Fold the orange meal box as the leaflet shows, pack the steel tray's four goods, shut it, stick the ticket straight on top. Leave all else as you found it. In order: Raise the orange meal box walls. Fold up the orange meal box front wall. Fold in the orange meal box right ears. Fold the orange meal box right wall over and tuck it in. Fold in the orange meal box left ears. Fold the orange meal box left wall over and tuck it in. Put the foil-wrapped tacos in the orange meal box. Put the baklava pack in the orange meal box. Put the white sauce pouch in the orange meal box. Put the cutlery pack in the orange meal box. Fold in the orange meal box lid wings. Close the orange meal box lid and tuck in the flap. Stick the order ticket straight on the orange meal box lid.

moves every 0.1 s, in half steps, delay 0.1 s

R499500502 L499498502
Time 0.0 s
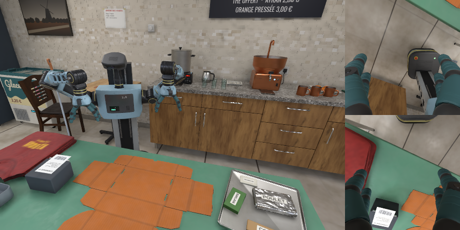C524 R387602463500600500599500516112t519434631i519566631m481566631r481434631e325562506 L496592479500600500401500484112t519566631i519434631m481434631r481566631e510561550

R499496502 L499496502
R499492502e501492498 L499492502e499492497
R499482502e501484498 L499482502e499484497
R498472503e501472498 L498472503e499472497
R498462503e501464498 L498462503e499462497
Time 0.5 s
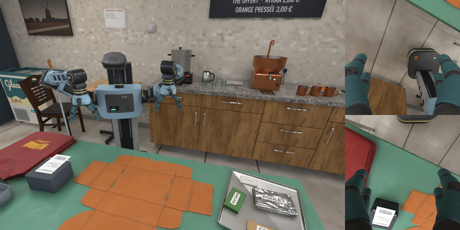C524 R387601463500600500599500516112t519434631i519566631m481566631r481434631e325561506 L496591478500600500401500484112t519566631i519434631m481434631r481566631e510560550

R499452502e501454498 L498452503e499452497
R499442502e503446499 L499442502e498446496
R499434502e504442500 L499432502e496442495
R499430502e504442500 L499430502e494440494
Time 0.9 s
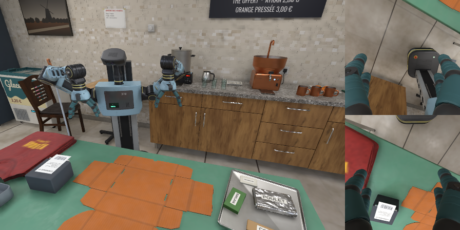C524 R387595463500600500599500516112t519434631i519566631m481566631r481434631e325554506 L496584479500600500401500484112t519566631i519434631m481434631r481566631e510554550

R499434502e503442499 L499434502e496442495
R499440502e501444498 L499440502e498442496
R499444502e501444498 L499442502e499442497
R499444502e501444498 L499442502e499442497
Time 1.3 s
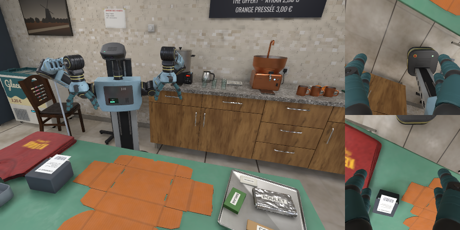C524 R387584463500600500599500516112t519434631i519566631m481566631r481434631e325545507 L496574479500600500401500484112t519566631i519434631m481434631r481566631e510544550

R499440502e501442498 L499440502e499442497
R499438502e501442498 L498440503e499440497
R499438502e503440499 L498438503e499440497
R499440502e501442498 L498440503e498440499
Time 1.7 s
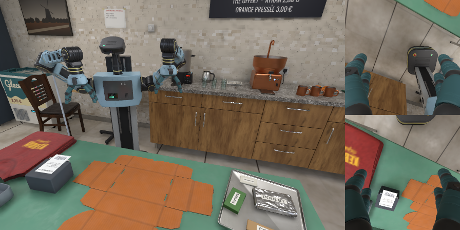C524 R387575463500600500599500516112t519434631i519566631m481566631r481434631e325536506 L496565479500600500401500484112t519566631i519434631m481434631r481566631e510535550

R498440503e503442499 L499438502e498440496
R498442503e501442498 L499440502e498442496
R498442503e501442498 L499442502e499442497
R499440502e501442498 L499442502e499442497
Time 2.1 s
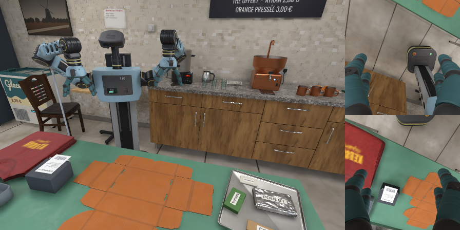C524 R387566463500600500599500516112t519434631i519566631m481566631r481434631e325527507 L496555479500600500401500484112t519566631i519434631m481434631r481566631e510526550

R499438502e503442499 L499438502e498440496
R499440502e503442499 L499440502e498442496
R499442502e501444498 L498442503e499444497
R499442502e501444498 L498442503e499444497
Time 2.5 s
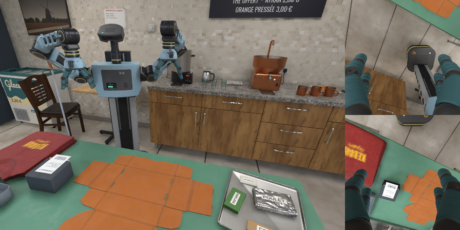C524 R387555463500600500599500516112t519434631i519566631m481566631r481434631e325515507 L496545478500600500401500484112t519566631i519434631m481434631r481566631e510514550

R499444502e501444498 L498444503e499444497
R498442503e501444498 L499442502e498442496
R498442503e501444498 L499442502e498442496
R498442503e501444498 L499440502e499442497
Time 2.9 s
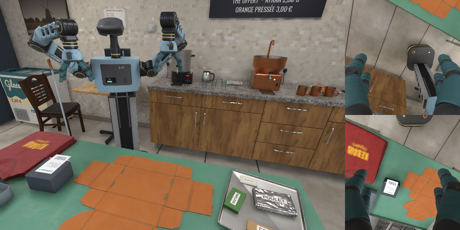C524 R387546463500600500599500516112t519434631i519566631m481566631r481434631e325506507 L496536479500600500401500484112t519566631i519434631m481434631r481566631e510505550

R499440502e501442498 L498440503e499442497
R499440502e503442499 L498440503e499442497
R499442502e501444498 L498442503e499442497
R499444502e501444498 L499442502e499442497
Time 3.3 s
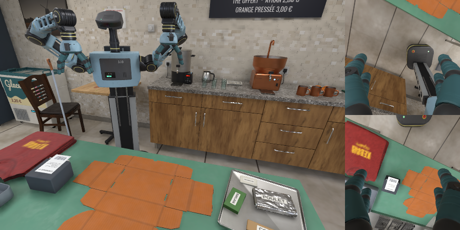C524 R387537463500600500599500516112t519434631i519566631m481566631r481434631e325497507 L496527479500600500401500484112t519566631i519434631m481434631r481566631e510496550

R498442503e501442498 L499440502e499442497
R498440503e501442498 L499440502e499440497
R498442503e501442498 L498442503e499442497
R499450502e499444497 L498450503e501444498
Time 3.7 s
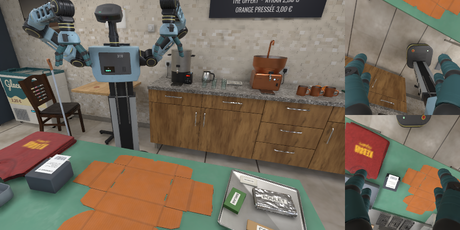C524 R387528463500600500599500516112t519434631i519566631m481566631r481434631e325488506 L496518478500600500401500484112t519566631i519434631m481434631r481566631e510487550

R499460502e499452497 L498458503e503452499
R499470502e499464497 L499470502e501464498
R498480503e501478498 L499480502
hold
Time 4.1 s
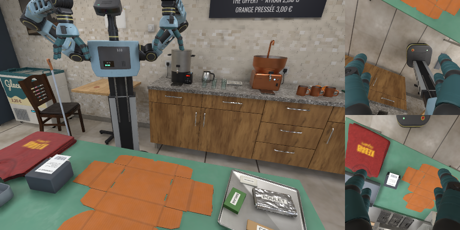C524 R387522463500600500599500516112t519434631i519566631m481566631r481434631e325481506 L496512478500600500401500484112t519566631i519434631m481434631r481566631e510481550

hold
hold
hold
B501502499
B503507496
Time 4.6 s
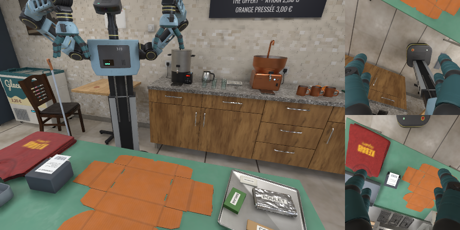C524 R387521463500600500599500516112t519434631i519566631m481566631r481434631e325481506 L496511478500600500401500484112t519566631i519434631m481434631r481566631e510480550

B506515491
B510523486
B513532482
B517539478
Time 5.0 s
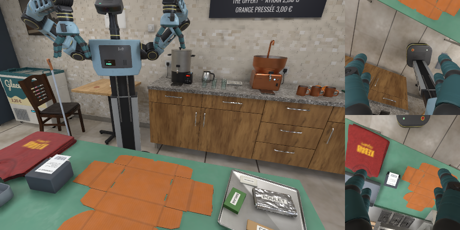C524 R388521463500600500599500514112t519434631i519566631m481566631r481434631e329481507 L498511475500600500401500486112t519566631i519434631m481434631r481566631e515480546

B520546474
B522551471
B524556468
B526559465
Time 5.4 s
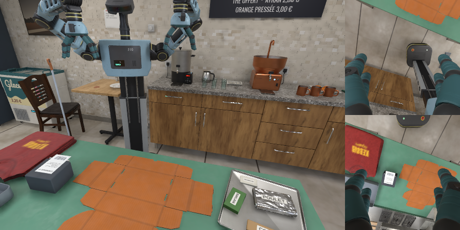C524 R402521458500600500600500506112t519434631i519566631m481566631r481434631e347481507 L512511461500600500400500494112t519566631i519434631m481434631r481566631e536480529

B528563463
B529565462
B530566462
B529566462
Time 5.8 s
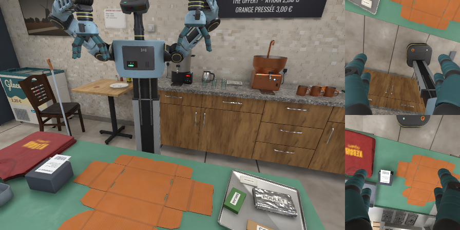C524 R414521452500600500600500497112t519434631i519566631m481566631r481434631e362481507 L525511446500600500400500503112t519566631i519434631m481434631r481566631e553480513

B529565462
B528563463
B526559466
B524555468
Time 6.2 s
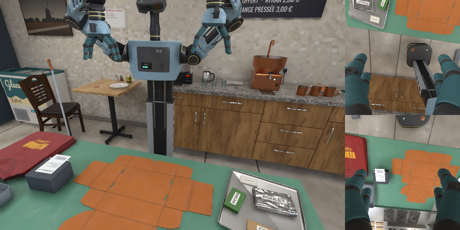C524 R429521444500600500599500486112t519434631i519566631m481566631r481434631e383481503 L538511425500600500401500514112t519566631i519434631m481434631r481566631e573480489

B522550471
B519544474
B516537479
B513530483
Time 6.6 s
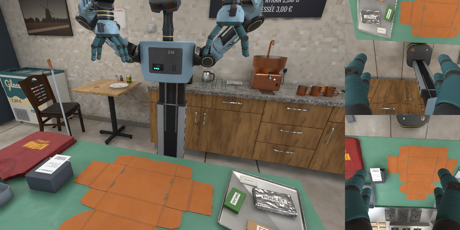C524 R440521436500600500597500477112t519434631i519566631m481566631r481434631e398481500 L547511408500600500403500523112t519566631i519434631m481434631r481566631e586480469

B509523487
B506515492
hold
hold
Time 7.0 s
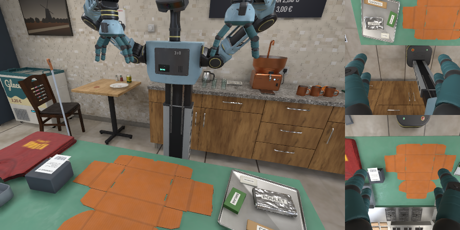C524 R444521432500600500596500474112t519434631i519566631m481566631r481434631e405481497 L550511400500600500404500526112t519566631i519434631m481434631r481566631e592480459

hold
hold
hold
hold
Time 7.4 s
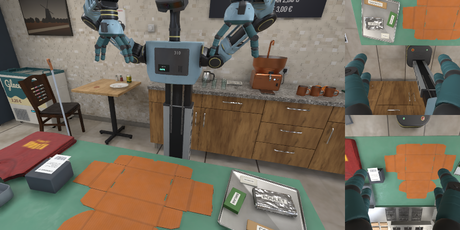C524 R444521432500600500596500474112t519434631i519566631m481566631r481434631e406481497 L549511400500600500404500526112t519566631i519434631m481434631r481566631e593480459

hold
hold
hold
R487540483494500499500t500506500i500494500m500494500r500506500 L480542487495500504500t500494500i500506500m500506500r500494500e507524481
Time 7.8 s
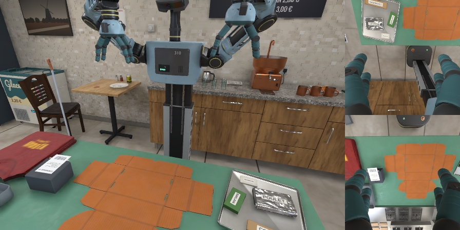C524 R444521432500600500596500474112t519434631i519566631m481566631r481434631e406481497 L550511400500600500404500526112t519566631i519434631m481434631r481566631e593480459

R478580460487498499500t500512500i500488500m500488500r500512500 L461588469490502508500t500488500i500512500m500512500r500488500
R471616440482498498500t500512500 L445628452486502510500t500488500i500512500m500512500r500488500
R468628431480498497500t500511500i500489500m500489500r500511500e472548480 L439642443483502513500t500489500i500511500m500511500r500489500e509560456
R465632431479498496500t500511500i500489500m500489500r500511500e475548480 L438644445483502513500t500489500i500511500m500511500r500489500
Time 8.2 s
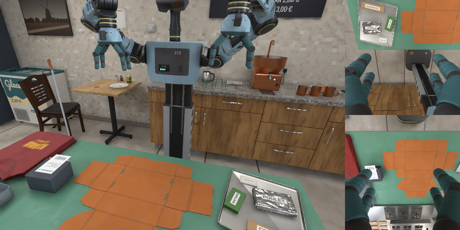C524 R442530427500600496597499474096t519444631i519557632m481557632r481443632e403485495 L546521396497600497404498527097t519556631i519443631m481443631r481557631e594484455

R466632434478498498500t500511500i500489500m500489500r500511500e478550479 L438644448482502514500t500489500i500511500m500511500r500489500
R466632437476498497500t500511500i500489500m500489500r500511500e480554476 L439644450482502514500t500489500i500511500m500511500r500489500e492562455
R466634437476498497500t500504500i500490500m500490500r500510500e485558472 L437646449481502516500t500500499i500500499m500500499r500500499e486566454
R466634434476498497500t500504500i500496500m500496500r500504500e488560469 L437646447481502516500t500492500i500512500m500512500r500488500
